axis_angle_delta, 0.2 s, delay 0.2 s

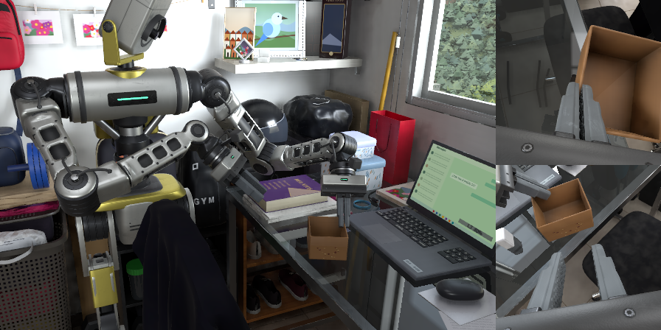R 325 248 221, 44 63 -64, 81 -58 0, 30. L 392 451 132, 55 -28 -79, -46 -89 -1, 2. Camera 1224 -166 650, -87 37 -34, 39 92 0

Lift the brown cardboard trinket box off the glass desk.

left position: -6.0 -6.2 3.0; rotation: -0.02 0.05 -1.00 6.2; gripper: 0.0
